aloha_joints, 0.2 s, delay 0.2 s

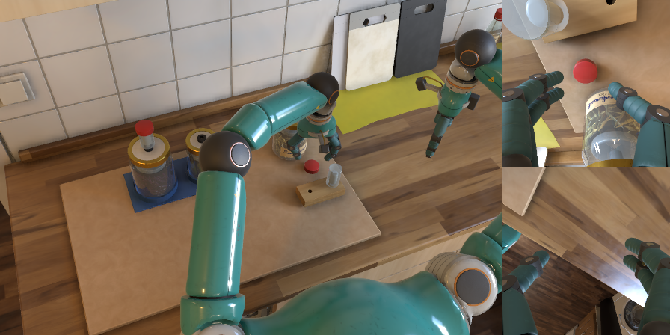R joints 154 98 -88 102 -62 115 -96, 423 -359 199, 0 0 -100, 72 -69 0, 93, tips 0 -56 146, 12 54 146, -12 55 146. L joints 156 22 -112 63 -46 74 141, 542 -121 71, 8 -6 -99, 17 98 -5, 55, tips 0 36 145, 12 -35 146, -12 -36 147. Torso joints 326. Base. Camera -211 270 1021, 61 -19 -77, -27 -96 2
[2.723, 0.377, -1.949, 1.102, -0.795, 1.284, 2.469, 0.43, 0.000, 0.036, 0.145, 0.012, -0.035, 0.146, -0.012, -0.036, 0.147, 2.695, 1.717, -1.533, 1.777, -1.081, 2.010, -1.667, 0.74, 0.000, -0.056, 0.146, 0.012, 0.054, 0.146, -0.012, 0.055, 0.146, 0.326, 0.000, 0.000, 0.000]

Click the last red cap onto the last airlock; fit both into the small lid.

[2.717, 0.369, -1.953, 1.104, -0.796, 1.272, 2.487, 0.42, 0.000, 0.034, 0.145, 0.012, -0.033, 0.146, -0.012, -0.034, 0.147, 2.694, 1.718, -1.533, 1.777, -1.081, 2.009, -1.668, 0.74, 0.000, -0.056, 0.146, 0.012, 0.055, 0.147, -0.012, 0.055, 0.146, 0.326, 0.000, 0.000, 0.000]
